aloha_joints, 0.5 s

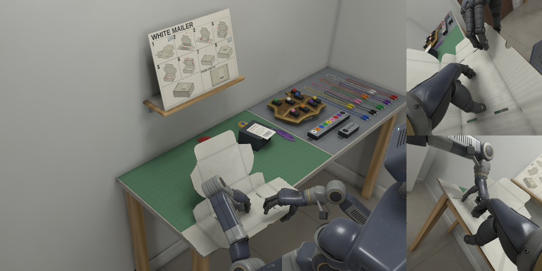R joints -11 4 -13 119 18 -61 -16, 436 26 809, 34 31 -89, 67 58 46, 56, tips 15 10 125, 23 80 126, 6 80 125, -10 40 66, -21 39 59. L joints 23 51 -37 70 65 -96 -64, 538 117 778, 2 -1 -100, -7 100 -1, 79, tips 15 0 124, 24 -94 126, 7 -93 125, -10 -40 66, -22 -39 60. Torso joints 440. Base. Camera -263 921 1952, 64 -51 -58, -62 -78 1
[0.408, 0.887, -0.646, 1.219, 1.143, -1.670, -1.112, 0.82, 0.015, 0.000, 0.124, 0.024, -0.094, 0.126, 0.007, -0.093, 0.125, -0.010, -0.040, 0.066, -0.022, -0.039, 0.060, -0.189, 0.065, -0.229, 2.083, 0.320, -1.060, -0.275, 0.58, 0.015, 0.010, 0.125, 0.023, 0.080, 0.126, 0.006, 0.080, 0.125, -0.010, 0.040, 0.066, -0.021, 0.039, 0.059, 0.440, 0.000, 0.000, 0.000]

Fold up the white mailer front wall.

[0.410, 0.867, -0.650, 1.193, 1.140, -1.656, -1.137, 0.78, 0.015, -0.005, 0.125, 0.024, -0.093, 0.126, 0.007, -0.095, 0.127, -0.010, -0.040, 0.066, -0.021, -0.039, 0.060, -0.234, 0.353, -0.229, 1.940, 0.141, -1.253, -0.028, 0.42, 0.014, 0.018, 0.124, 0.023, 0.080, 0.126, 0.006, 0.080, 0.125, -0.010, 0.040, 0.065, -0.021, 0.039, 0.059, 0.439, 0.000, 0.000, 0.000]
